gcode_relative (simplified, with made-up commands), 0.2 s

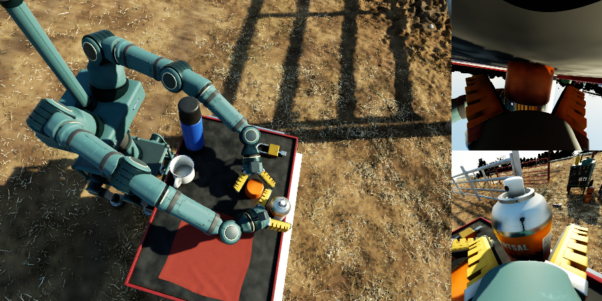R 872 -246 81, 76 63 -16, 64 -77 0, 87. L 780 -188 32, 33 -81 -49, 93 37 0, 87. Camera 738 -527 936, -10 46 -88, 97 25 2

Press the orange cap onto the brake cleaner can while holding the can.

T1 G91 G1 X-0.1 Y0.1 Z0.1 A0.0 B0.0 C0.0 S47.0
T2 G91 G1 X0.5 Y-0.3 Z0.0 A0.0 B0.1 C-0.1 S55.9
